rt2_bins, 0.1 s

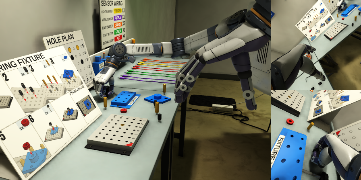R 624 -314 13, 0 0 -100, 67 74 0, 3, tips 17 32 107, 18 58 109, 6 43 74, -10 40 66, -21 39 60. L 397 338 252, 0 0 -100, -87 50 0, 96, tips 15 12 123, 21 -106 124, 4 -106 125, -13 -107 122, -28 -104 102. Base. Camera 574 743 415, -7 -94 -33, -100 8 -1

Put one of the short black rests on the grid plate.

0 128 128 128 128 128 128 254 128 128 128 128 128 128 128 128 127 128 128 128 129 128 127 128 128 128 128 128 128 0 128 128 128 128 128 128 128 128 128 128 128 128 128 128 128 128 128 128
